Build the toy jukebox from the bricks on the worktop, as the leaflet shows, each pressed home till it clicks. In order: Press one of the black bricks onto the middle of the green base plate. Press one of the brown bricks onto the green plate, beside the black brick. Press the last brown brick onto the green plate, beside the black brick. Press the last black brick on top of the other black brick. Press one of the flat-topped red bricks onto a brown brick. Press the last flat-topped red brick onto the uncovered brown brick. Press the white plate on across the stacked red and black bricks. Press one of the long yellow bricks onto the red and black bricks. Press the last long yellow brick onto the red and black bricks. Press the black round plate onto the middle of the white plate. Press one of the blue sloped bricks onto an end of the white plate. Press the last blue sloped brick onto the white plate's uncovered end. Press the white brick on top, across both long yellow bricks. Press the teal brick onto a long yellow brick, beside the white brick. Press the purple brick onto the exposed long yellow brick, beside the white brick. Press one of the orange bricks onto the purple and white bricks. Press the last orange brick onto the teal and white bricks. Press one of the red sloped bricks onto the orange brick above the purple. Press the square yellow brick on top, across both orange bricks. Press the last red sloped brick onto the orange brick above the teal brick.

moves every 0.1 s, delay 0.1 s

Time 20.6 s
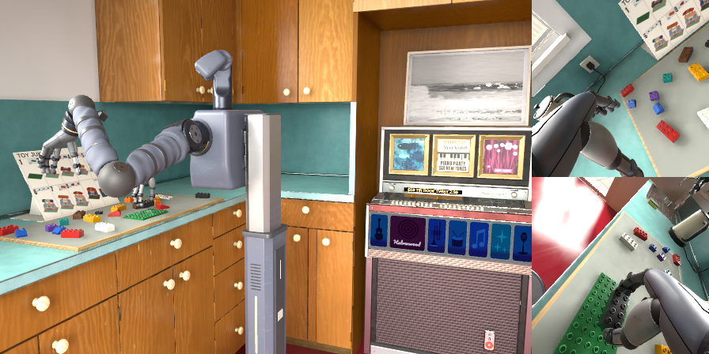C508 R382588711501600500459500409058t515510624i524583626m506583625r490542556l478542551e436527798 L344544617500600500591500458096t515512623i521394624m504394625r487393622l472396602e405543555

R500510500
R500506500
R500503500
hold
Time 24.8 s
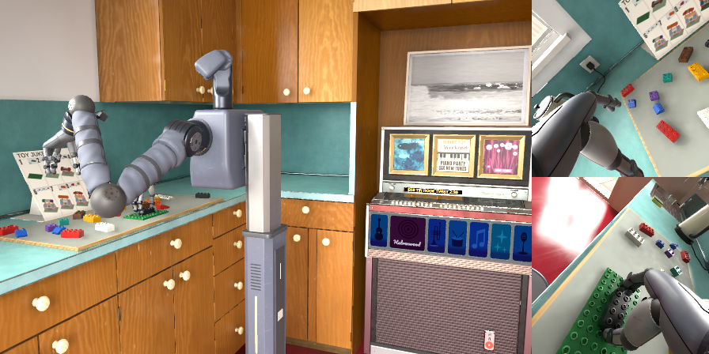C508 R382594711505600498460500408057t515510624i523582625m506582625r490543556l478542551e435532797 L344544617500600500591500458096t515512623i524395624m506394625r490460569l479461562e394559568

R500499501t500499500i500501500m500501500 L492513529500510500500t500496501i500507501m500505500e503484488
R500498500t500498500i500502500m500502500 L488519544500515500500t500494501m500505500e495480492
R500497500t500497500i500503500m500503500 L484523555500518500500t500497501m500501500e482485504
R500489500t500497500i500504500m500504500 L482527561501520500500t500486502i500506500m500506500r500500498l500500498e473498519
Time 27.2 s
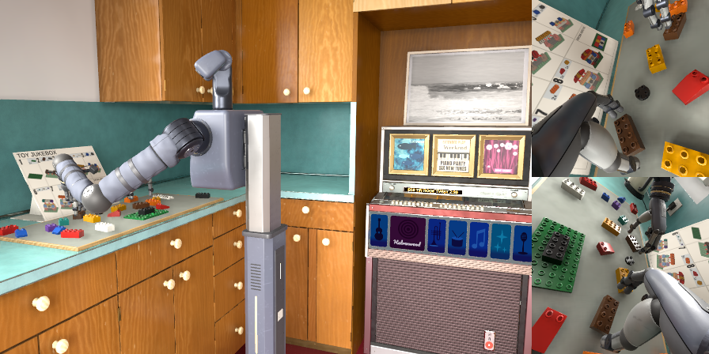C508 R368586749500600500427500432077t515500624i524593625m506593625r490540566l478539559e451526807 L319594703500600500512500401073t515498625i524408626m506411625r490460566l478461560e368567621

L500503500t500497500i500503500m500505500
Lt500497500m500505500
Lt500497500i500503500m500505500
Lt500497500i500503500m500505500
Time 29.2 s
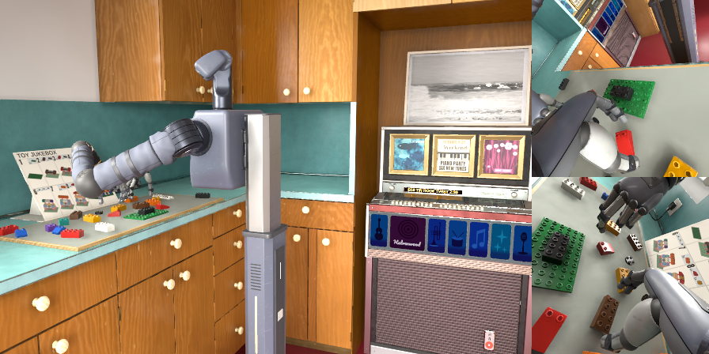C508 R368586749500600500427500432077t515500624i524593625m506593625r490540566l478539559e451526807 L356583701499600500406499466057t515497625i524432626m506417626r490460566l478461560e361556626

L539502498499540499500t500501500i500507500e488468515
L539503498500540499500i500507500e490468518
L533505497500535499500i500507500e493472518
L525507498500526499500t500501500i500507500e497483517
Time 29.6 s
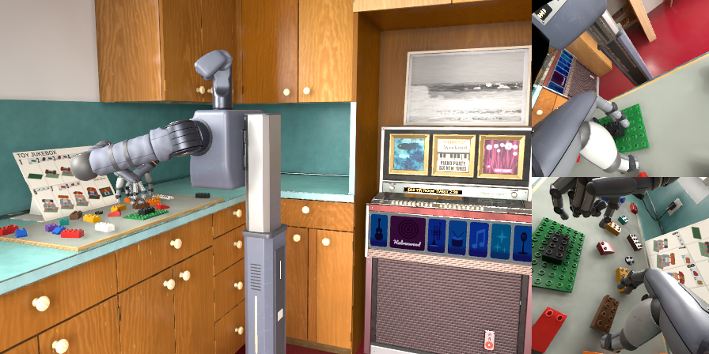C508 R368587749500600500427500432077t515500624i524593625m506593625r490540566l478539559e451526807 L372584700500600500403500524054t515498625i524441626m506417626r490460566l478461560e356543631

L515505499500515499500i500507500e499491511
L506502499500506500500t500495500i499504498m500504499
Lt500501500i500501499m500501500
Lt500497499i500502499m500505500
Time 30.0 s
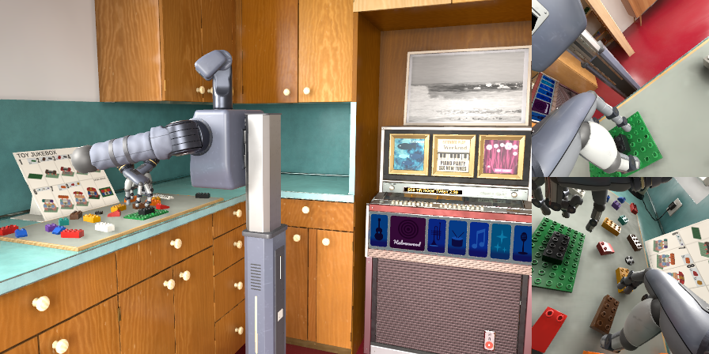C508 R368587749500600500427500432077t515500624i524593625m506593625r490540566l478539559e451526807 L378586699500600500409500542048t515496625i523449625m506419625r490460566l478461560e355537636

Lt500496499m500505500
Lt500496500
Lt500492500m500505500
Lt500491500m500505500
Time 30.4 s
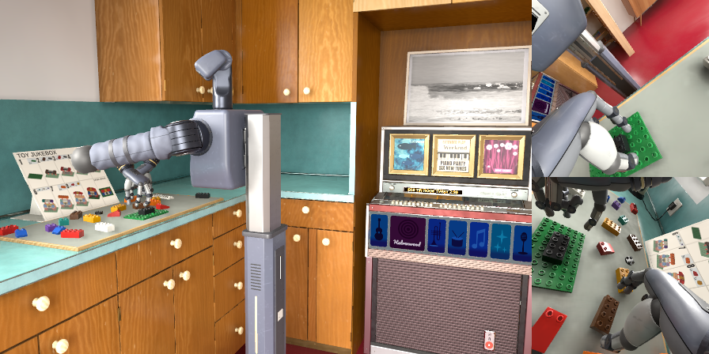C508 R368587749500600500427500432077t515500624i524593625m506593625r490540566l478539559e451526807 L378586699500600500409500542041t515493624i524450625m506424625r490460566l478461560e355537636

hold
Lt500492500m500505500
L500500500t500493500m500505500
Lt500493500m500505500
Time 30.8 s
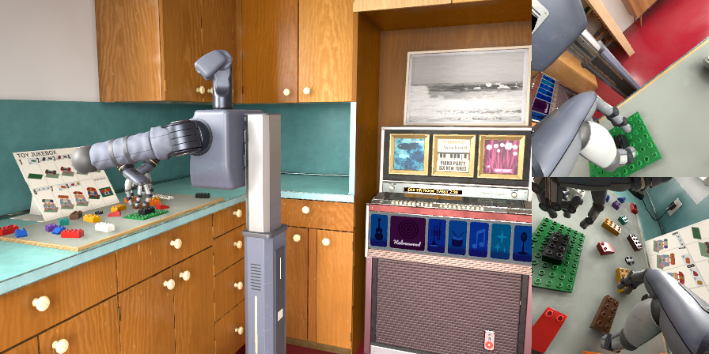C508 R368587749500600500427500432077t515500624i524593625m506593625r490540566l478539559e451526807 L377586699500600500409500542028t515483624i524450625m506430625r490460566l478461560e355537636

Lt500494500m500505500
Lt500494500m500505500
Lt500494500m500505500
Lt500494500m500505500
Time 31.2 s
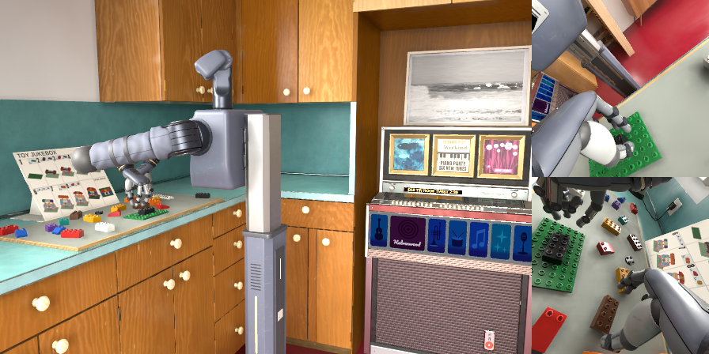C508 R368587749500600500427500432077t515500624i524593625m506593625r490540566l478539559e451526807 L377586699500600500409500542018t515475624i524450625m506436625r490460566l478461560e355537636

Lt500494500m500505500
Lt500494500m500505500
Lt499495500m500505500
Lt499495500m500505500
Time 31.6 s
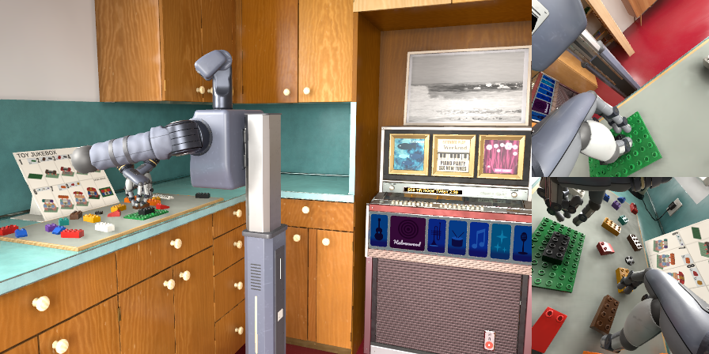C508 R368587749500600500427500432077t515500624i524593625m506593625r490540566l478539559e451526807 L377586699500600500409500542008t516468624i524450625m506442625r490460566l478461560e355537636

Lt500495500m500505500
Ri500499500 Lt500497500i500499500m500502500
R500506500t500501500 L497498496500496500500t500507500i500487501m500488500
R500516500 L492496491500488500500t500517500i500477500m500483499
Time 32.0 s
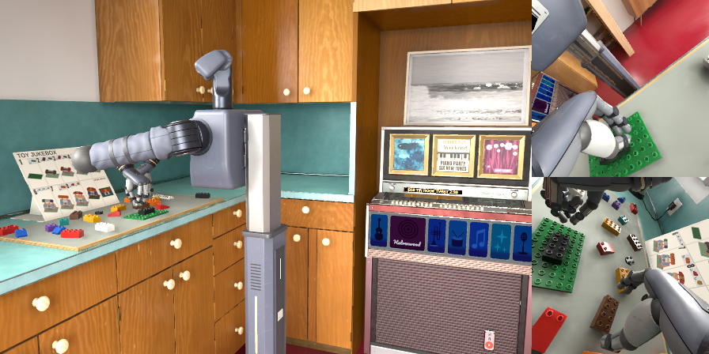C508 R368587749500600500427500432077t515500624i524592625m506593625r490540566l478539559e451526807 L377586699500600500409500541001t515464624i523449625m506446625r490460566l478461560e355537636

R500520499 L485494484500479500500t500524500i500474501m500479500
R500517499 L480492477500470500500t500527500i500475500m500472500
R500512499 L477491473500465500500t500525500i500474500m500474501e502493449
R500507500 L476490472500465499500i500481499m500480500
